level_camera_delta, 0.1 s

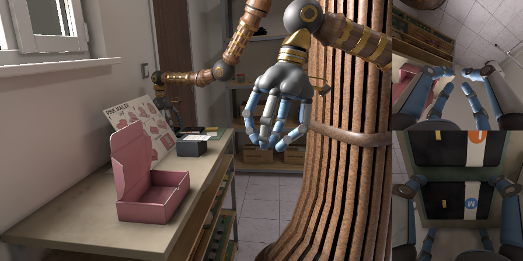R -219 404 1698, 0 100 0, -87 0 -49, 190, tips 0 -105 179, 105 0 179, 0 105 179, -105 0 179. L 153 213 671, -30 95 -9, 83 22 -51, 36, tips 0 28 179, 28 0 179, 0 -28 178, -28 0 179. Base. Camera 454, -2 25 97, 100 8 0

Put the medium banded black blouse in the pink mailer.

R500516501500500500499t500499500i500500500m500500500r500500500 L500500500500500500501t500500500i500500499m500500500r500500500 B500500500
